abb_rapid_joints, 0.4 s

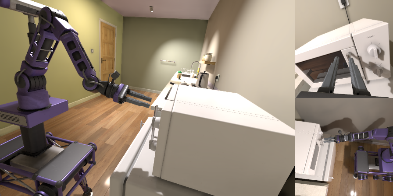R joints 0 28 -13 112 -29 -43 -129, 700 -61 178, 97 11 -20, 1 -90 -44, 26. Torso joints 88. Camera 790 -575 363, -17 94 -30, 97 21 10
MoveAbsJ [0.4,28.0,-13.2,112.1,-28.8,-43.4,-128.9], vmax, fine, tool0;
g_MoveTo 26.0;
Set_torso [87.8];

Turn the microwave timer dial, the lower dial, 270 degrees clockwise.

MoveAbsJ [-0.8,37.8,-19.4,116.9,-18.4,-61.9,-148.7], vmax, fine, tool0;
